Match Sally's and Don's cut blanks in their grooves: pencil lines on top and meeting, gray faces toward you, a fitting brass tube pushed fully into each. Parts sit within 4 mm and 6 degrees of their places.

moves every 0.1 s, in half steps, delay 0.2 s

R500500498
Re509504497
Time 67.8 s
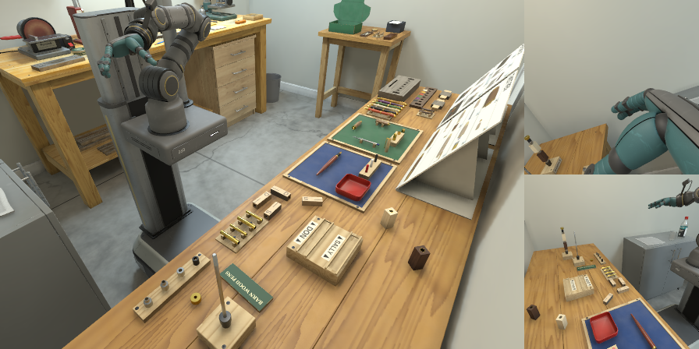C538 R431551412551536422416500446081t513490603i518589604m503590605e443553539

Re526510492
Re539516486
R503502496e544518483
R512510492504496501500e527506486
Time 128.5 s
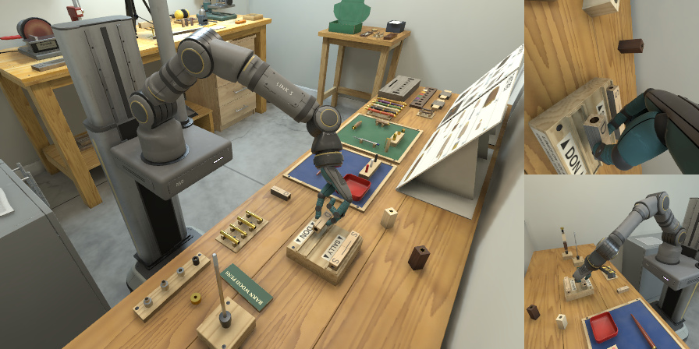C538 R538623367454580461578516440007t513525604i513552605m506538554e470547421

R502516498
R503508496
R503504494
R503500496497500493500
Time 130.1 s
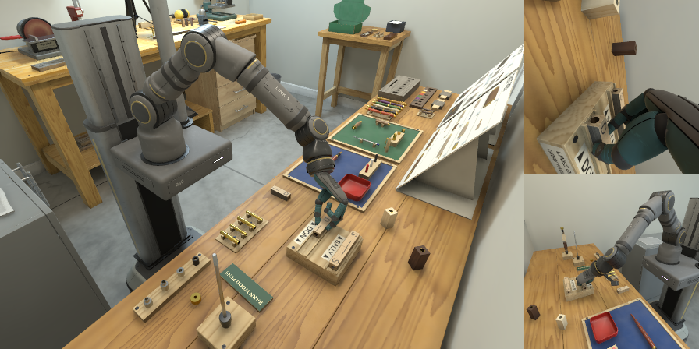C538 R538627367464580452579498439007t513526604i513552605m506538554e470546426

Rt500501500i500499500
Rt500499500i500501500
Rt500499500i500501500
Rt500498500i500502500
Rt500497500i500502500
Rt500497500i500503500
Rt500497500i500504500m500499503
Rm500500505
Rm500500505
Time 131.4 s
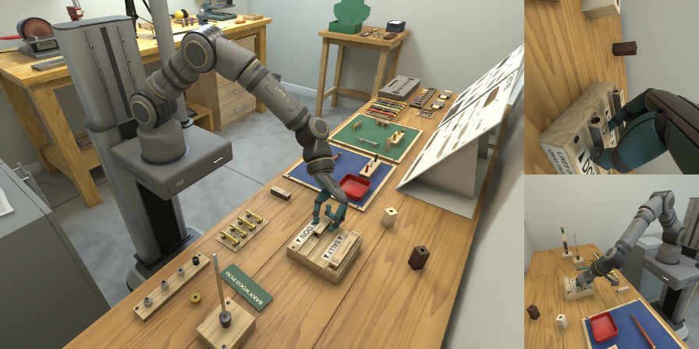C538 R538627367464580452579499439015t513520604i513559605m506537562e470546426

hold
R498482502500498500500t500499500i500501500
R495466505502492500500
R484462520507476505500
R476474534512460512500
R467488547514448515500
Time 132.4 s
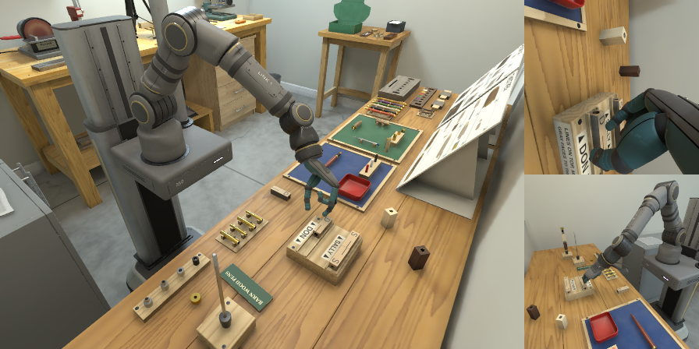C538 R533622376474582449595510469017t513519604i513560605m506537562e457534428

R460506558514436502500
R460508556512438500500
R460508554511440496500
R461510552507440493500
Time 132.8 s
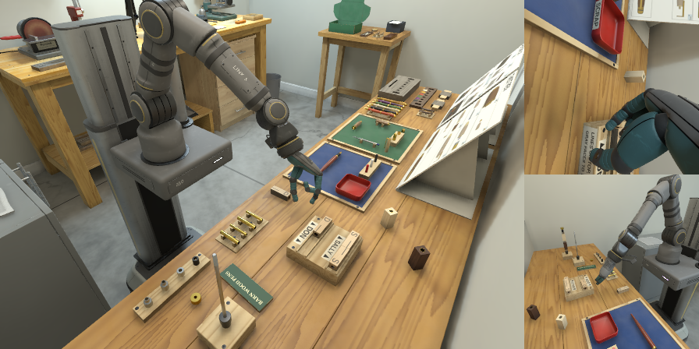C538 R526623387491586449599515508017t513519604i513560605m506537562e446529427

R459510552504438489500
R460508554501436484500
R461506552499436480500
R463506550500440478500
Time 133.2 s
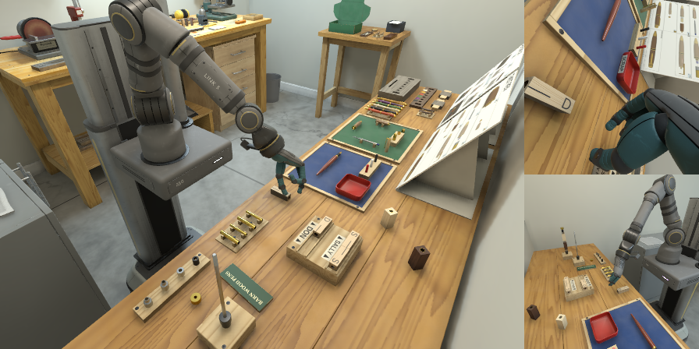C538 R519626398516587453587510548017t513519604i513560605m506537562e431530416

R466508547498444477500
R476514534497456481500
R486520522498468487500
R494520511499482494500
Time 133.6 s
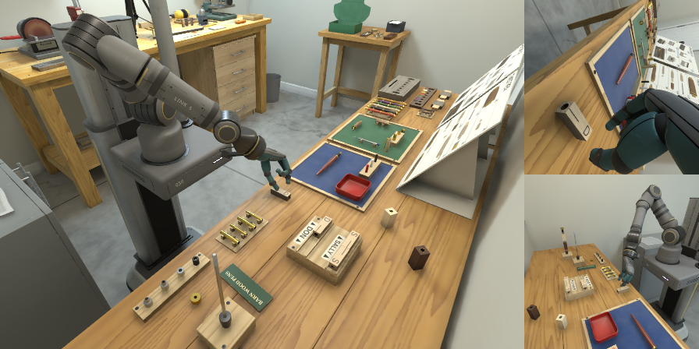C538 R514627406539583460569502572017t513519604i513560605m506537562e413544399

hold
hold
hold
hold
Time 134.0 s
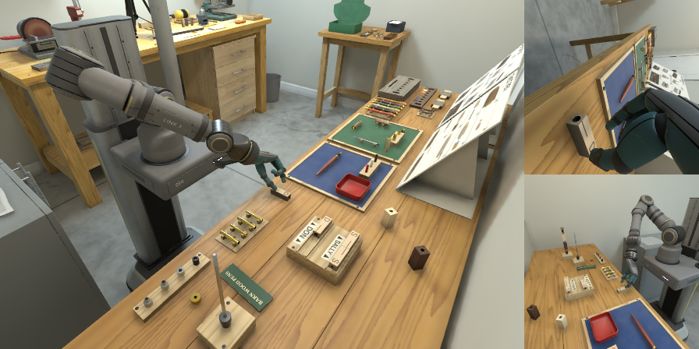C538 R513630408547581464561500579017t513519604i513560605m506537562e411550394

R503512496
R505526495
R507534495
R507532495500502500500
R505520497
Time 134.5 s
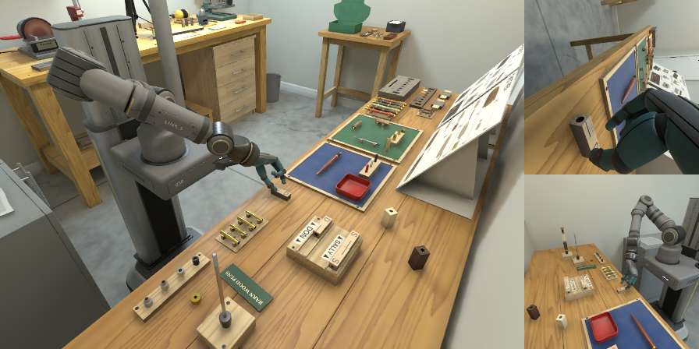C538 R514632407547581464561500579017t513519604i513560605m506537562e414550394

hold
hold
R500500500
hold
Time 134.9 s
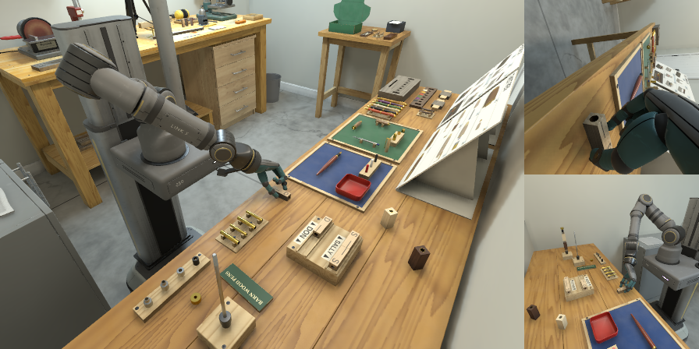C538 R514636407546581464562500579017t513519604i513560605m506537562e417548394

Rt500502500i500497500
Rt500504500i500495500
Rt500504500
Rt500504500i500495500
Rt500503500i500495500
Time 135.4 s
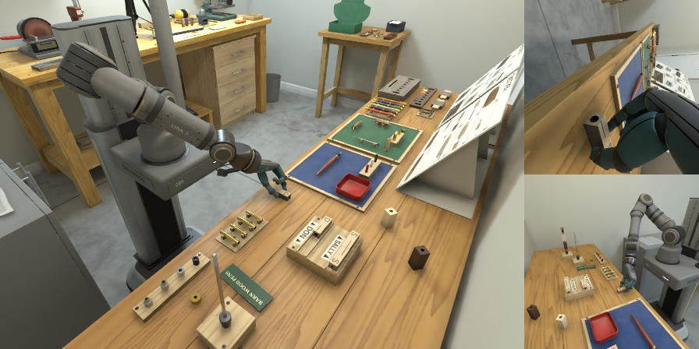C538 R514636407546581464562500579012t513522604i513556605m506537562e417548394

Rt500503500i500495500
Rt500503500i501495500
Rt500502500i500497499
Rt500506498i501493497m500500497
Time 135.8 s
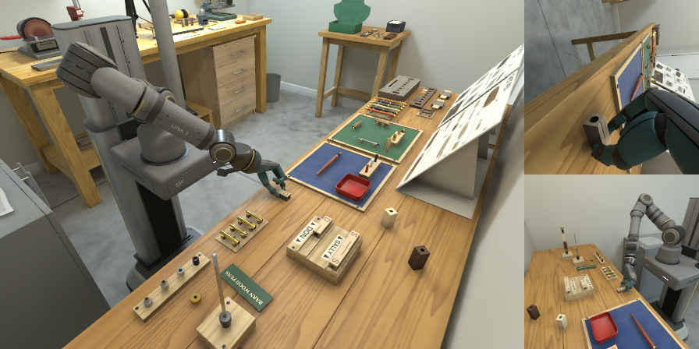C538 R514636407546581464562500579008t513524604i513552606m506537562e417548394

hold
Rt500508498i501493498
Rm500500497
hold
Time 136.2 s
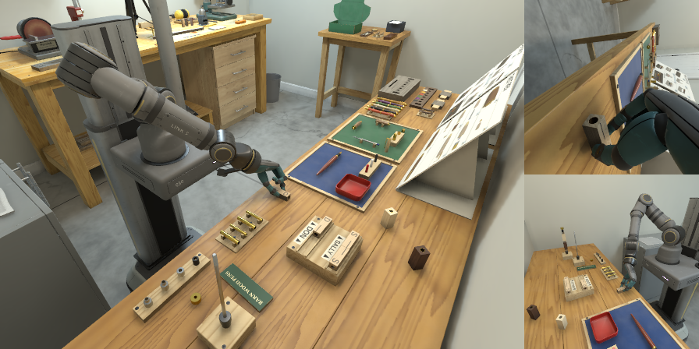C538 R514636407546581464562500579007t513524604i513551605m506537560e417548394

Rt501507498m500500497
hold
Rm500500497
R500496498
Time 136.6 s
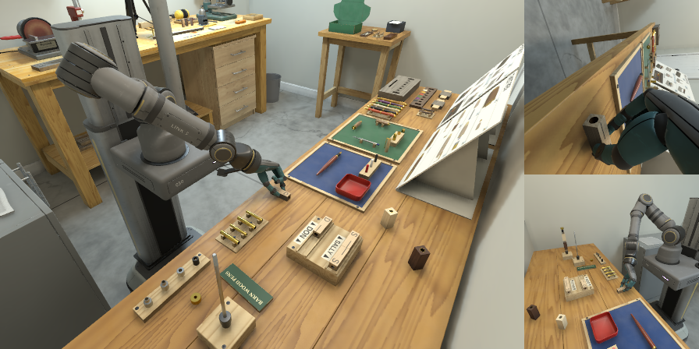C538 R514636407546581464562500579007t513525604i513551605m506537557e417548394

R500480498500502502500
R503464492499506504500
R508458477500520510500
R515462458501536516500
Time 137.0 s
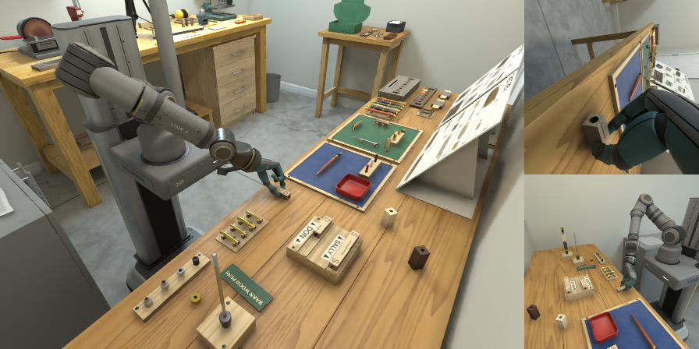C538 R515633407545581463563501578007t513525604i513551605m506537554e416547395

R522472443502550523500
R525478435502558525500
R526480431500562524500
R526480429498564522500
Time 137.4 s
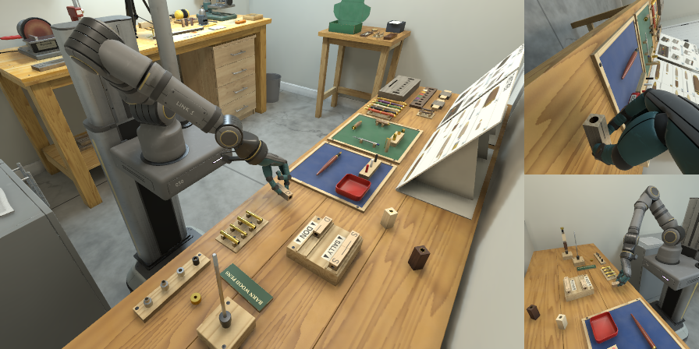C538 R517628396520587454582510556007t513525604i513551605m506537554e425536406

R529478428497564520500
R527480426495564517500
R527482426491564515500
R525484423488564510500
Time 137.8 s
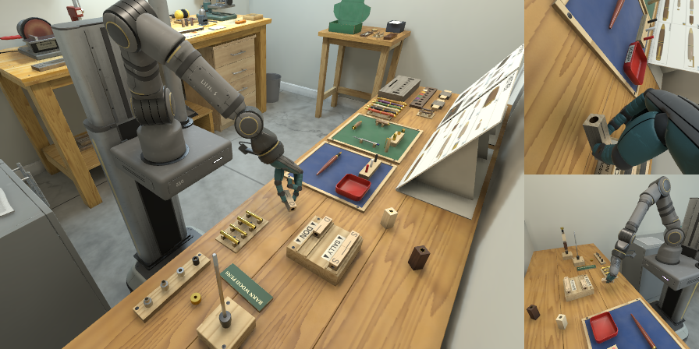C538 R520625386495587451595520525007t513525604i513551605m506537554e439531418

R524486423486566508500e560522502
R522488421485566504500
R522492421486566500500
R522494423484564497500
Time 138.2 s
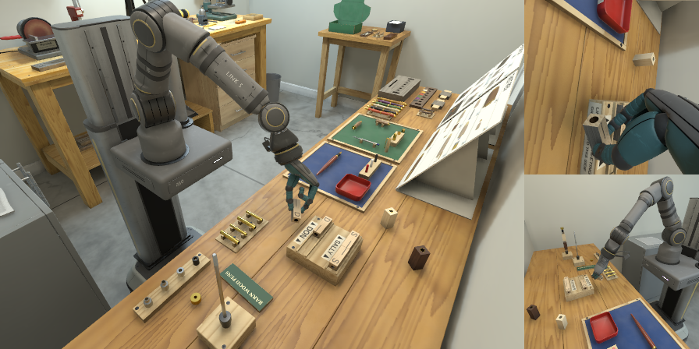C538 R524622373471583453596525486007t513525604i513551605m506537554e450534420

R521496426485562495500
R518498432485556493500
R515506446489544494500
R513512462491528494500
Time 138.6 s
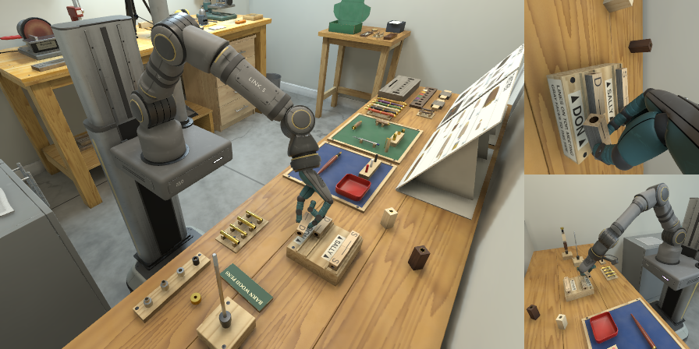C538 R528621359456581461582519446007t513525604i513551605m506537554e460541417

R506512477494516497500
hold
hold
R500500500
